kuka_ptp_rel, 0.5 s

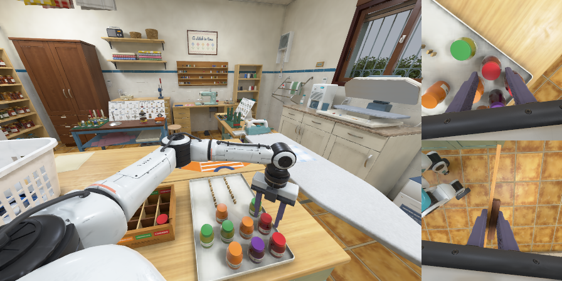R joints 147 64 -118 118 121 -101 4, 339 -300 296, 0 -1 -100, 73 -69 0, 19. L joints 85 34 -88 86 86 -89 64, 519 173 80, 0 0 -100, 21 -98 0, 58. Torso joints 390. Base. Head 46 25. Camera 135 66 543, 63 65 -42, 72 -70 0

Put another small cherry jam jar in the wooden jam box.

R: GRIP(0.0)
L: PTP_REL {A1 -0.55, A2 0.02, A3 -0.15, A4 -0.04, A5 -0.38, A6 0.46, A7 -0.04}
L: GRIP(18.4)
